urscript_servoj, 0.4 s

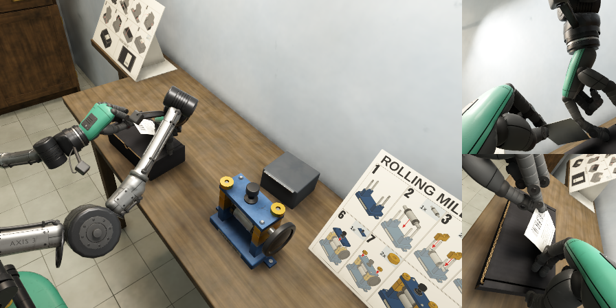R joints 78 23 -36 65 71 -93 -45, 639 -140 901, -3 -9 -100, 30 95 -9, 29, tips 15 25 125, 24 68 125, 6 69 125, -10 40 66, -21 39 60. L joints 40 6 -53 108 -56 -62 63, 594 -49 959, 88 0 -48, -48 0 -88, 0, tips 15 -41 125, 17 -51 125, 7 -45 63, -10 -42 56, -22 -42 51. Torso joints 170. Base. Camera 236 -738 1559, 54 48 -69, 71 -70 7
servoj([1.3642, 0.3954, -0.6328, 1.1291, 1.2441, -1.6232, -0.7877]) # right
rq_move(179) # right
set_thumb([0.015, 0.025, 0.125]) # right
set_index([0.024, 0.068, 0.125]) # right
set_middle([0.006, 0.069, 0.125]) # right
set_ring([-0.010, 0.040, 0.066]) # right
set_little([-0.021, 0.039, 0.060]) # right
servoj([0.7060, 0.1090, -0.9270, 1.8907, -0.9734, -1.0860, 1.0946]) # left
rq_move(255) # left
set_thumb([0.015, -0.041, 0.125]) # left
set_index([0.017, -0.051, 0.125]) # left
set_middle([0.007, -0.045, 0.063]) # left
set_ring([-0.010, -0.042, 0.056]) # left
set_little([-0.022, -0.042, 0.051]) # left
set_torso([0.170])
set_base([0.000, 0.000, 0.0000])

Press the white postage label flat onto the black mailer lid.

servoj([1.3746, 0.3871, -0.6391, 1.1037, 1.2403, -1.6290, -0.7934]) # right
rq_move(171) # right
set_thumb([0.015, 0.024, 0.124]) # right
set_middle([0.007, 0.074, 0.127]) # right
servoj([0.7067, 0.0921, -0.9197, 1.8736, -0.9861, -1.0913, 1.1181]) # left
set_thumb([0.016, -0.053, 0.120]) # left
set_index([0.018, -0.046, 0.123]) # left
set_middle([0.007, -0.045, 0.062]) # left
set_ring([-0.011, -0.043, 0.056]) # left
set_little([-0.021, -0.041, 0.052]) # left
set_base([0.000, 0.000, 0.0001])
